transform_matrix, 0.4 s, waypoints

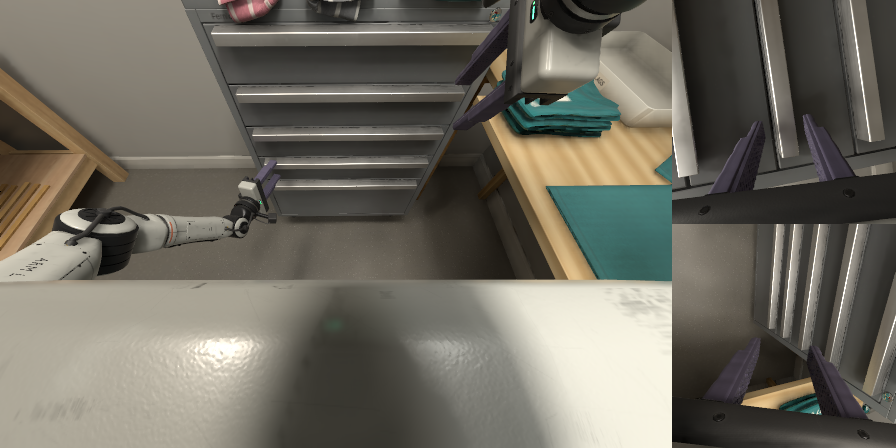R 466 -201 930, 50 -2 -87, 87 -4 50, 59. L 667 215 543, 95 -27 -18, -19 0 -98, 49. Base. Head 0 62. Camera 134 0 1147, 47 0 -88, 0 -100 0
right matrix: 0.045 0.865 0.499 0.466 0.999 -0.041 -0.019 -0.201 0.004 0.500 -0.866 0.930; gripper: 0.059
left matrix: -0.262 -0.186 0.947 0.667 -0.964 0.000 -0.267 0.215 0.050 -0.983 -0.179 0.543; gripper: 0.049
base: 0.000 0.000 0.000
head: -0.001 1.081

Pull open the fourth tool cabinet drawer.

left matrix: -0.260 -0.188 0.947 0.696 -0.964 0.000 -0.264 0.216 0.050 -0.982 -0.181 0.537
